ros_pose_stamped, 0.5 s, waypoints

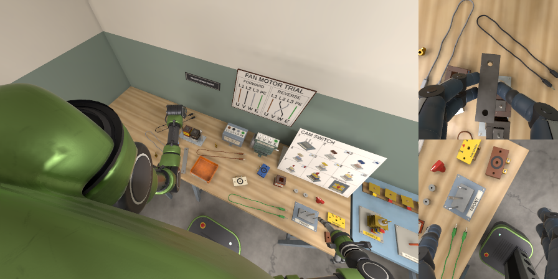R 339 -401 197, 22 -14 -97, -80 -59 -10, 126, tips 0 -75 146, 12 74 147, -12 74 147. L 547 537 175, -2 37 -93, 100 5 0, 18, tips 0 17 144, 12 -18 146, -12 -18 146. Camera 93 36 983, 46 26 -85, 50 -87 0
right_pose: {position: {x: 0.3389, y: -0.4006, z: 0.1965}, orientation: {x: 0.882, y: -0.453, z: 0.131, w: 0.011}}
right_gripper: {position: 0.1261}
right_thumb: {thumb_x: 0.0000, thumb_y: -0.0749, thumb_z: 0.1456}
right_index: {index_x: 0.0115, index_y: 0.0737, index_z: 0.1467}
right_middle: {middle_x: -0.0115, middle_y: 0.0737, middle_z: 0.1467}
left_pose: {position: {x: 0.5465, y: 0.5370, z: 0.1754}, orientation: {x: -0.675, y: -0.713, z: -0.130, w: 0.138}}
left_gripper: {position: 0.0181}
left_thumb: {thumb_x: 0.0000, thumb_y: 0.0173, thumb_z: 0.1440}
left_index: {index_x: 0.0115, index_y: -0.0178, index_z: 0.1461}
left_middle: {middle_x: -0.0115, middle_y: -0.0178, middle_z: 0.1462}

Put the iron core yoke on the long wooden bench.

right_pose: {position: {x: 0.3388, y: -0.4013, z: 0.1964}, orientation: {x: 0.884, y: -0.449, z: 0.132, w: 0.010}}
right_index: {index_x: 0.0115, index_y: 0.0736, index_z: 0.1468}
right_middle: {middle_x: -0.0115, middle_y: 0.0736, middle_z: 0.1468}
left_pose: {position: {x: 0.5058, y: 0.6284, z: 0.0854}, orientation: {x: -0.677, y: -0.711, z: -0.129, w: 0.138}}
left_gripper: {position: 0.0035}
left_thumb: {thumb_x: 0.0000, thumb_y: -0.0026, thumb_z: 0.1357}
left_index: {index_x: 0.0115, index_y: 0.0002, index_z: 0.1391}
left_middle: {middle_x: -0.0115, middle_y: -0.0017, middle_z: 0.1395}
